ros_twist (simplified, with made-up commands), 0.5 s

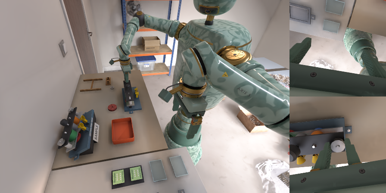R 444 -183 1002, -1 0 -100, 12 -99 0, 30. L 302 380 1176, 0 0 -100, 0 -100 0, 110. Base. Camera 491 655 1528, -16 -76 -63, -98 20 2

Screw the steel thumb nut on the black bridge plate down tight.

right_twist: {linear: {x: 0.000, y: 0.001, z: -0.001}, angular: {x: -0.01, y: 0.00, z: -1.59}}
right_gripper: {position: 0.017}
left_twist: {linear: {x: 0.000, y: 0.000, z: 0.000}, angular: {x: 0.00, y: 0.00, z: 0.00}}
left_gripper: {position: 0.110}
cmd_vel: {linear: {x: 0.000, y: 0.000}, angular: {z: 0.000}}
